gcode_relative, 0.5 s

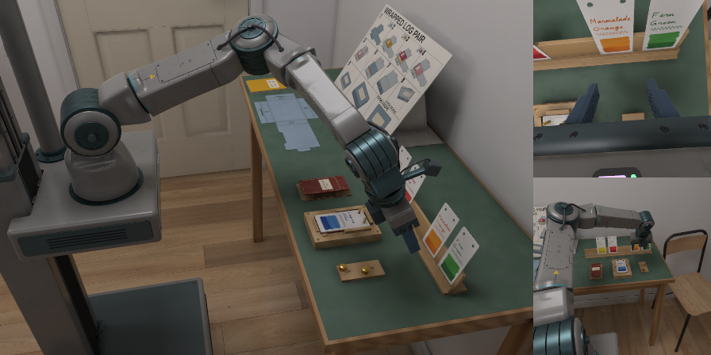R 648 -308 80, 45 -1 -89, -2 -100 0, 60. Base. Camera 252 -886 715, 16 78 -61, 98 -20 0

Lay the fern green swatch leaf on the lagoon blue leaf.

G91 G1 X33.0 Y-50.5 Z4.8 A-0.4 B-19.0 C0.6 S60.3
